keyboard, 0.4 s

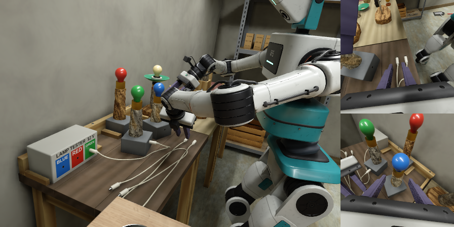R 8 324 1005, -67 71 -21, -29 0 96, 82. L 100 426 897, 27 77 58, 91 0 -42, 31. Base. Camera 1239, 4 35 94, 99 -10 0

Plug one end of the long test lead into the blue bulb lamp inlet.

R> a30 f32 s9 L> d14 f27 w30 e1
